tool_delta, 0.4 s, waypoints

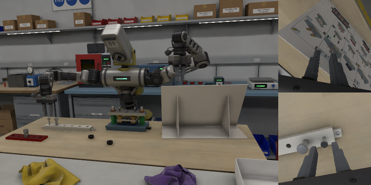R -559 380 1392, 0 100 0, -97 0 25, 29. L 203 171 1221, 0 100 0, 90 0 44, 19. Base. Camera 467, -1 19 98, 100 4 0

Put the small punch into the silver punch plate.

R501500520500500500500 L500500500 B500500500
